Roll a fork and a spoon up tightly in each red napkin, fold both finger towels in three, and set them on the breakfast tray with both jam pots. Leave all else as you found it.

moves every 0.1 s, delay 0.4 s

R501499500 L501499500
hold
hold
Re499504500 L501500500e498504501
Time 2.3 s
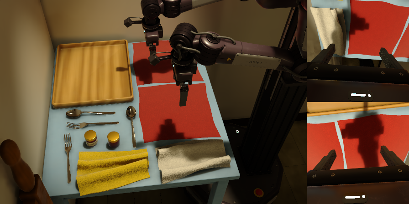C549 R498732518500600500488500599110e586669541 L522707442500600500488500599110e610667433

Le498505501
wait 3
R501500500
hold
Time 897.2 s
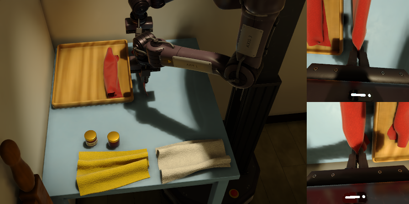C549 R485741545498599512401500488004e572664555 L492741488498598517599500511004e565669429

hold
hold
hold
hold
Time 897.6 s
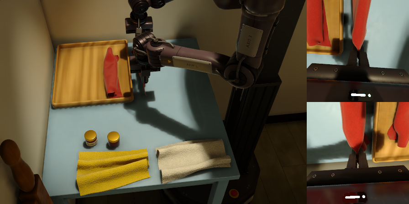C549 R485741546498599512401500488004e572664555 L492741488498599517599500511004e565669429

hold
hold
hold
hold
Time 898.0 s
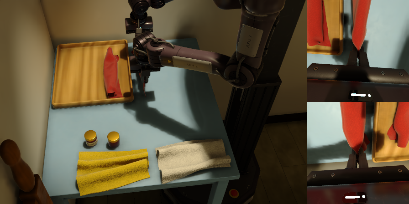C549 R485741546498599512401500488004e572664555 L492741488498599517599500511004e565669429

R499504499 L499505499
R497509499 L497510498500500501500
R493512498500500501500 L493513498
R490512498499500502500 L491513498500499501500
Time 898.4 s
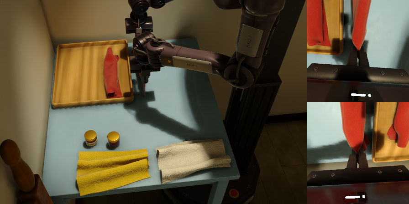C549 R485741546498599512401500488004e572664555 L492741488498599517599500511004e565669429

R488509498 L489509499
R487504497500500501500 L487505498500500502500
R486501497500500501500 L486503497
R485501497500500502500 L485502497
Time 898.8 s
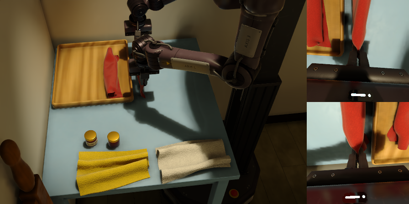C549 R484745545498599512401499488004e570665555 L490745488497599517599501511004e563669428

R484501497 L484501498500500501500
R483500498 L483500498
R482500498500499501500 L483500497500500502500
R483500497 L483500497
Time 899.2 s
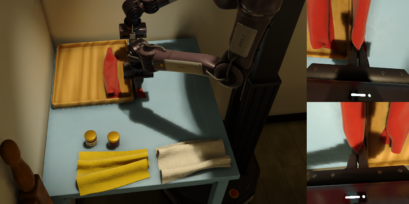C549 R478748545497599512401498488004e564666555 L485749487496599517599503512004e558669429

R485499497500500502500 L484499497
R488500498 L487500497500499501500
R494502499 L492501498
R498503499 L497502499
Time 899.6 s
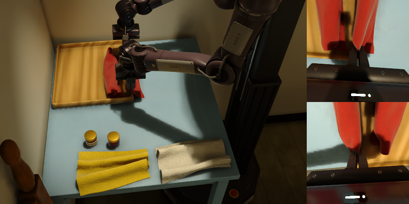C549 R471749544495599512401497488004e558667554 L478749487495598516599503512004e552668431

R501505499499500500500 L500504499
R502507499 L501507499499500500500
R502507499499500500500 L501507499
R502505500 L501506499499500500500
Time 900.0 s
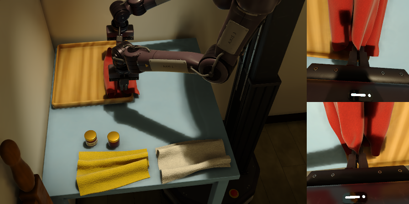C549 R464749543493599512401495488004e553668553 L471750486493598516599505513004e547667432

R501502499
hold
hold
hold
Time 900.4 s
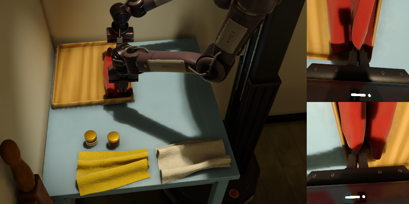C549 R464752543494599511401495488004e552668553 L471752486493599515599505513004e545667432

hold
R501501500 L501501500
R501503500 L501503500
R501504499e498501495 L501504499
R501505499e498501495 L501504499
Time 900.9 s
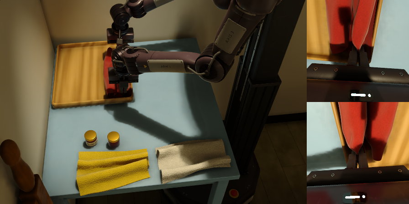C549 R464753543494599510401495488004e552668553 L471754485493599515599505513004e545667432

R501504499e497500499 L502504499
R501503500 L501503499
L501502499
hold
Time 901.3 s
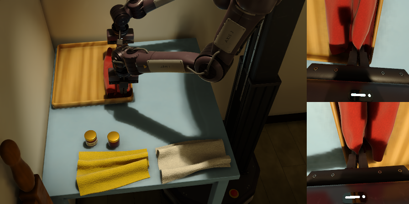C549 R464755543494599510401495488004e552668552 L470755486493599515599505513004e544667432

R501500500
hold
hold
R501500500500500500520 L501500500500500500520
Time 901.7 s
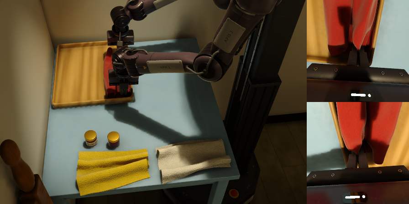C549 R464756543494599510401495488004e551668552 L470756486493599515599505513004e544666433

hold
hold
hold
hold
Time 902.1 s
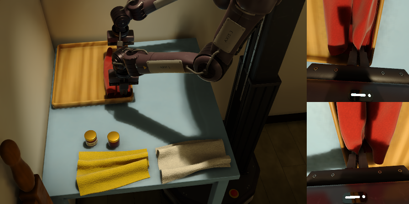C549 R464756543494599510401495488004e551668552 L470756486493599515599505513004e544666433

L501499499
hold
hold
hold
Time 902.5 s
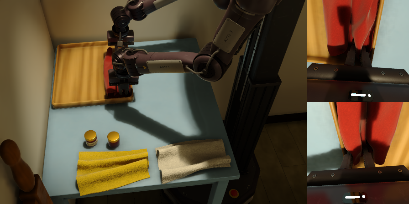C549 R464757543494599510401495488024e551668551 L471757486493599515599505513019e544666433

R501493499 L501493499
R501486499 L502486498
R501479499 L502479496
R502474499 L503474495
R504472499 L504472493499500500500
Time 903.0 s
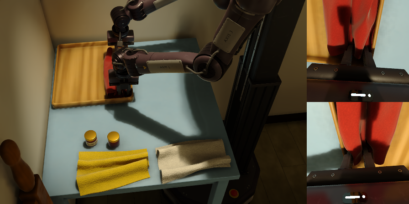C549 R464756543494599510401495488024e551668552 L471756486493599515599505513024e544666433

R506472497 L505473491498500499500
R509473496500500499500 L506473490497500499500
R511475495 L507475489497500499500
R511480495500500499500 L508480490497501498500
